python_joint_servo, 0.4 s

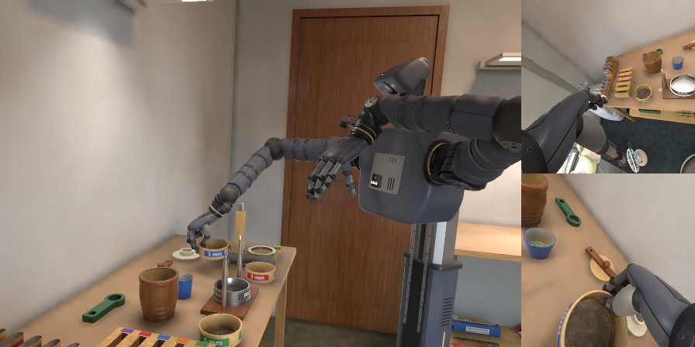R joints 89 63 -120 94 45 -41 75, 566 -397 89, 0 0 -100, 97 -25 0, 0, tips 15 41 124, 24 51 126, 4 51 124, -10 42 56, -22 42 51. L joints 115 50 -89 136 80 -90 86, 401 143 382, 0 0 -100, -100 0 0, 96, tips 15 12 123, 21 -106 124, 4 -106 125, -13 -107 122, -28 -104 102. Torso joints 751. Base. Camera 914 846 528, -42 -90 -12, -91 42 4
right.servo_j([1.549, 1.092, -2.094, 1.640, 0.780, -0.710, 1.314])
right.gripper.move(0.000)
right.move_thumb(0.015, 0.041, 0.124)
right.move_index(0.024, 0.051, 0.126)
right.move_middle(0.004, 0.051, 0.124)
right.move_ring(-0.010, 0.042, 0.056)
right.move_little(-0.022, 0.042, 0.051)
left.servo_j([2.012, 0.878, -1.546, 2.372, 1.395, -1.574, 1.493])
left.gripper.move(0.096)
left.move_thumb(0.015, 0.012, 0.123)
left.move_index(0.021, -0.106, 0.124)
left.move_middle(0.004, -0.106, 0.125)
left.move_ring(-0.013, -0.107, 0.122)
left.move_little(-0.028, -0.104, 0.102)
torso.move(0.751)
base.move(0.000, 0.000, 0.000)

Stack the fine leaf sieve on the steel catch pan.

right.servo_j([1.780, 1.128, -2.104, 1.774, 0.959, -0.884, 1.205])
right.move_thumb(0.018, 0.070, 0.109)
right.move_index(0.019, 0.034, 0.117)
right.move_middle(0.005, 0.039, 0.117)
right.move_ring(-0.010, 0.043, 0.056)
right.move_little(-0.021, 0.041, 0.052)
left.servo_j([2.022, 0.877, -1.549, 2.366, 1.404, -1.571, 1.489])
torso.move(0.748)
